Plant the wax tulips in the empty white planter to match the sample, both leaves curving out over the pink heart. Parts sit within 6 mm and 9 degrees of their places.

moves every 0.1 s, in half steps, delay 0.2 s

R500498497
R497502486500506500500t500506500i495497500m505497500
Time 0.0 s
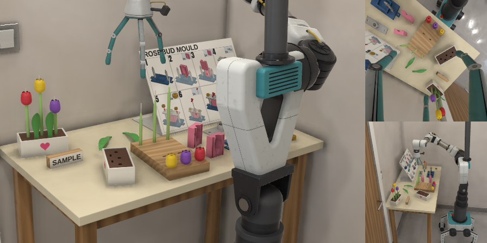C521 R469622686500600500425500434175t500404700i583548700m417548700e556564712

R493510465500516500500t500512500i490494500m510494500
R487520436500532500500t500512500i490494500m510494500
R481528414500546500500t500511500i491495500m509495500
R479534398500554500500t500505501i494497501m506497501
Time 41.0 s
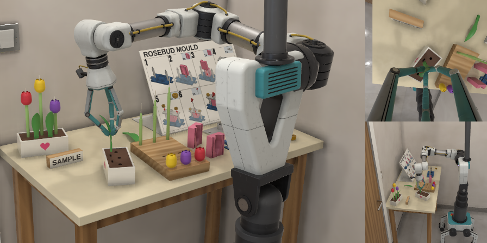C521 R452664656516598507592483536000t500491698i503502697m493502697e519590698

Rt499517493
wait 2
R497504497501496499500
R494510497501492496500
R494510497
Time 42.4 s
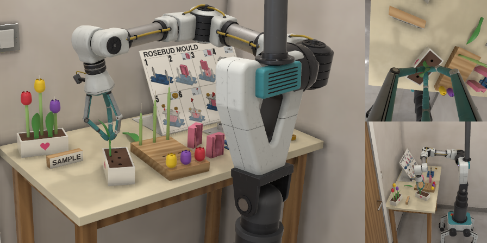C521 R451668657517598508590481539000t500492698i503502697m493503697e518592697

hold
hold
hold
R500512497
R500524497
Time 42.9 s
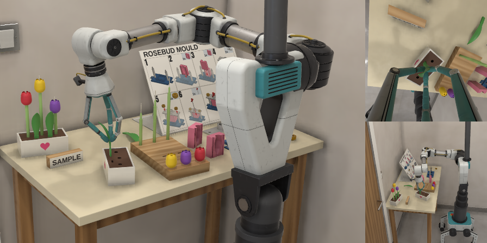C521 R451669657517598508590481539000t500492698i503503697m493503697e518593697

R500524497
hold
hold
Rt499519492i500489498m506489495
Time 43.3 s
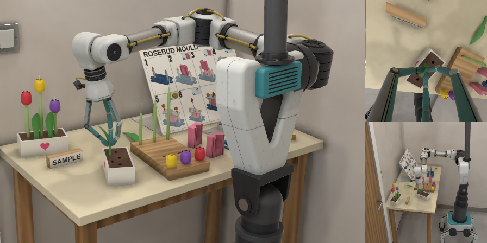C521 R451673657517598508590481539000t500492698i503503697m493503697e518595697

Rt499521491i498487497m508487494
Rt499522490i496485495m510485493
Rt500511496i498493498m505492497
Rt500499500i500500501m500500501
Rt500499500i501501500m499501500
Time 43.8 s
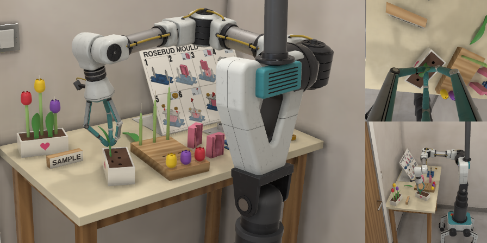C521 R451673657517598508590481539000t500492698i503503697m494503697e518595697

R500500497503502500500t500499500i502501500m498501500
Rt500499500i503501500
Rt500498500i504501500m498501500
R500498497500502500500t500490500i512506501m491505501
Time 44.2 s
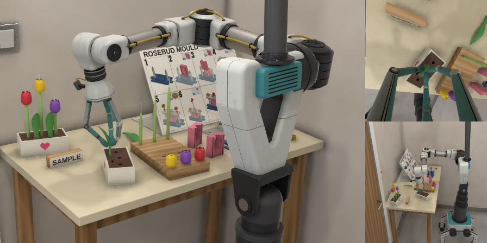C521 R451673657517598509590481539004t500490698i504504697m492505697e518595697

Rt500485501i520509502m486508502
R500498497500502500500t500484501i518509502m484509501
R500498497500502500500t500490501m490506501
hold
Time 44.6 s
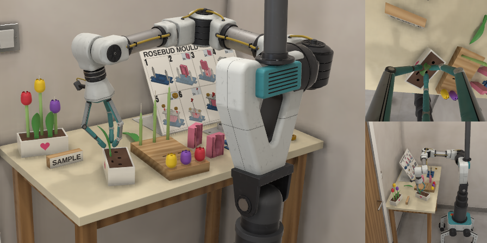C521 R451673657517598509590481538026t500479699i516510698m484510699e517595697

R500498497500502500500t500498500m498501500
hold
R500498497501502501500
R500482494500500500500
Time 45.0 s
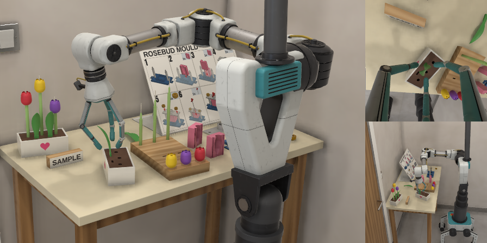C521 R451673657517598509591481537048t500469700i527515699m474515699e517595697

R497454489500496500500
R490424487e494458489
R480404492499502501500e494448486
R460400509499516504500e494446483
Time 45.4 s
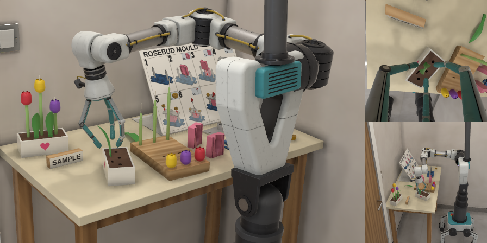C521 R451670656517598509591481537049t500469699i527515699m473516699e517594697

R438406532496532510500
R425418553497544514500
R426426570496550516500
R447442588497552517500
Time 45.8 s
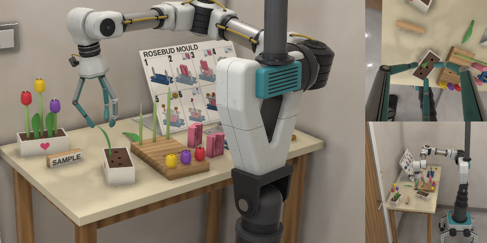C521 R445654657515599506594484531049t500469699i527515699m473516699e516585694

R480462609500552517500e541490535
R509482622502552518500e563496556
R528492628503550517500e575500563
R533496628506550517500e578504560
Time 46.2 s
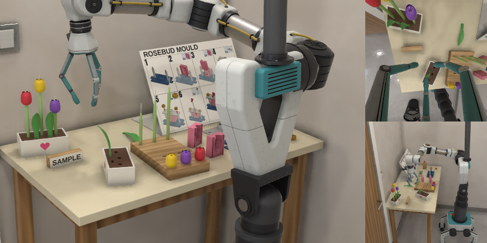C521 R434644671507600501600493501049t500469699i527515699m473516699e518582695

R533498628506550517500e575508555
R536506623507550516500e575508549
R542516617507554516500
R553538600509556517500
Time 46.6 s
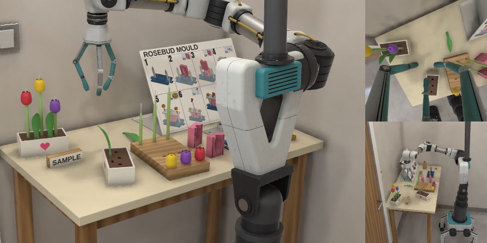C521 R439643694497600503596504471049t500469699i527515699m473516699e531582706

R566564576510558515500
R574586548511556514500
R578598523511552514500e587546538
R575606509511548511500
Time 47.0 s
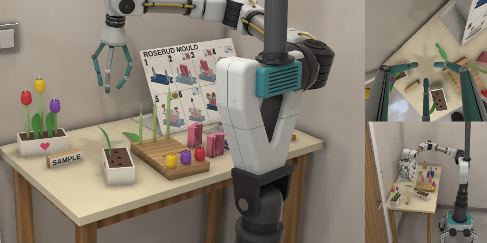C521 R447649713489599509580514442049t500468699i527515699m473516699e546585714

R574608505511546511500
R558604504509538508500
R535594504506524506500
R514570503503512503500
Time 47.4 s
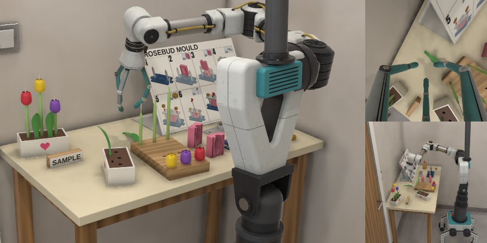C521 R460667718486597520559524423049t500468699i527515699m473516699e560594720

R503540500
hold
hold
hold
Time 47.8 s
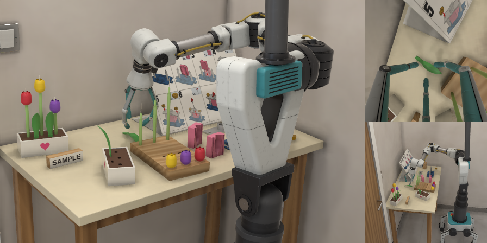C521 R464680719486596524549527417049t500468699i527515699m473516699e563601721

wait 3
R496522501
R492546506500498500500
R492560509e493528499
R493552507
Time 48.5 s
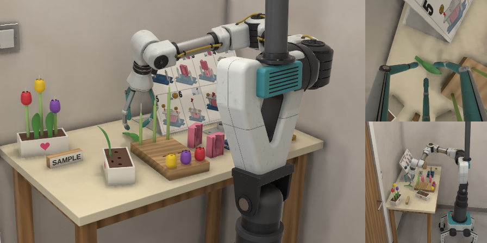C521 R464681719486596524549528417049t500468699i527515699m473516699e563602721

R497532503
R500516500
hold
hold
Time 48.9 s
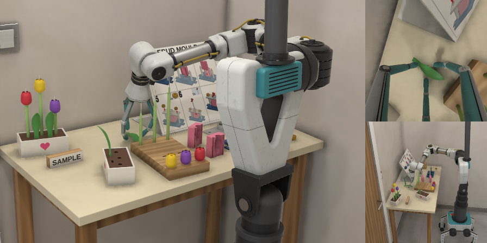C521 R463691721486596523550527418049t500468699i527515699m473516699e562606721

hold
Rt500503500i498499500m502499500
Rt500505500i496498500m504498500
Rt500505500
Rt500505500i496498500m504498500
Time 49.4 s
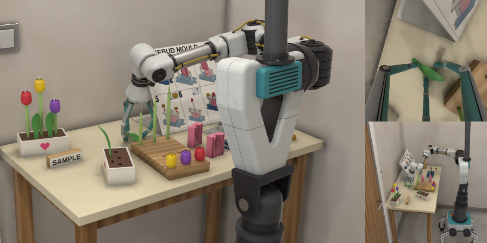C521 R463692721486596524550527418049t500469699i526515699m473515699e562606721

Rt500505500i496498500m504498500
Rt500505500i496498500
Rt500505500i496498500m503498500
Rt500505500i496498500m503498500
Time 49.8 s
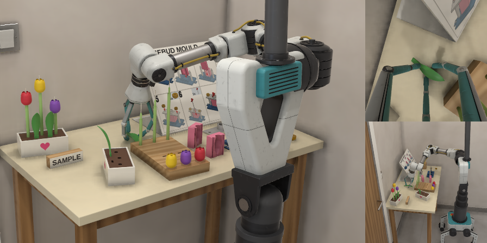C521 R463692721486596524550527418036t500477699i521512699m478513699e562606721

Rt500505500i496498500m503498500
Rt500505500i497498500m503498500
Rt500505500i496498500m503498500
Rt500506500i501500500m499500500
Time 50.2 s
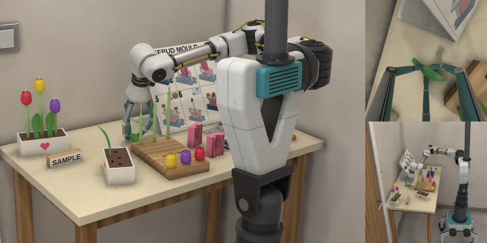C521 R463692721486596524550528418025t500483700i516510699m482510699e562606721

Rt500506500i501500500m499500500
Rt500507499
Rt500507499
Rt500507499
Rt500507499
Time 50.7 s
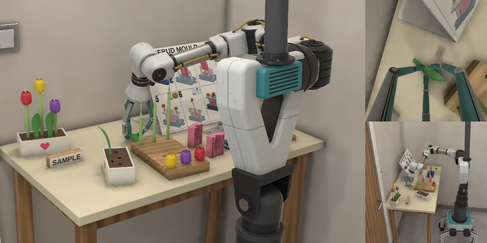C521 R463691721486596524549528418023t500487700i517510700m482510700e562606721

Rt500507499
Rt500506500
Rt500507499
Rt500506497i493496498m507497498
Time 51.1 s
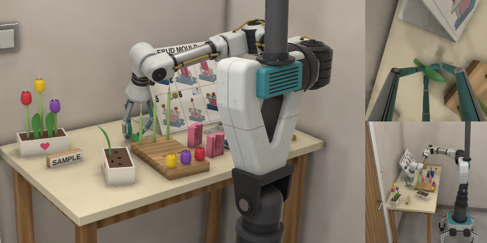C521 R463691721485596524549528418021t500491700i517510700m481510700e562606721

Rt500514494i483490494m516491495
Rt500520491i474485489m525486490
Rt500519492i474486488m526486489
R501502496t500513494
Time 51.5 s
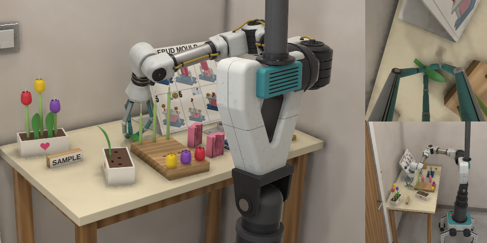C521 R463691721485596524549528418013t500497698i516508699m483508699e562606721

R500486497t500506498i474489489
R500468497t500506498
R500450497
R500442497t500505499i482493493m517494494
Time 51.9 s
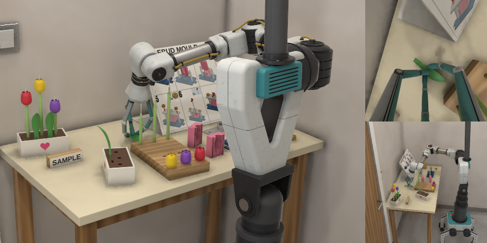C521 R463690721486596524550527418011t500508693i514503698m486503698e562606721

R500442497
R500448497t500484509i505506505m495507505
R500466497t500482509i502507505m498507505
Ri500506504m500506504
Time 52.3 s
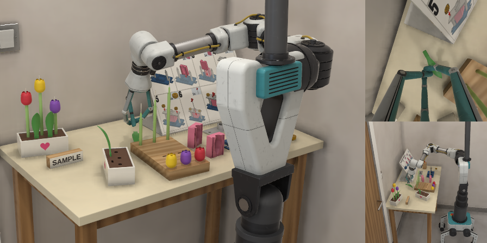C521 R463681721486596524549528418004t500515691i504496695m496497695e563602721

Ri494502500m505502500
Ri493501500m507501500
R501496496501504501500i494502500
R503492491504512501500t500485503i501506500m500505500
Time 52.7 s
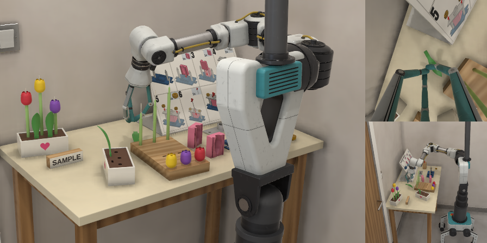C521 R463678721486596523550527418002t500504697i509499700m491500700e563600721

R507488487507524501500t500474502i511512499m490512499
R510484479511538503500t500471502i515515499m485515499
R514482474513548504500t500483500i513510499
R514482474514554506500t500493500
